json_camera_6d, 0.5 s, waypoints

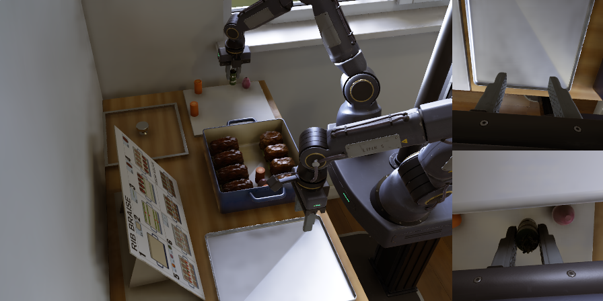R 25 -281 1762, -4 60 80, 98 -14 15, 25. L 185 159 1135, 0 73 68, -21 -67 71, 53. Base. Camera 1946, 0 -73 -68
{"right": {"position": [0.025, -0.281, 1.762], "rotation": [-0.204, -0.787, 0.582, 0.978, -0.139, 0.154], "gripper": 0.025}, "left": {"position": [0.185, 0.159, 1.135], "rotation": [-0.978, 0.142, -0.153, -0.208, -0.668, 0.715], "gripper": 0.053}, "base": [0.000, 0.000, 0.000]}

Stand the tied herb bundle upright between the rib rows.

{"right": {"position": [0.040, -0.281, 1.644], "rotation": [-0.201, -0.788, 0.582, 0.979, -0.139, 0.151], "gripper": 0.021}, "left": {"position": [0.186, 0.159, 1.135], "rotation": [-0.978, 0.142, -0.153, -0.208, -0.668, 0.715], "gripper": 0.053}, "base": [0.000, 0.000, 0.000]}
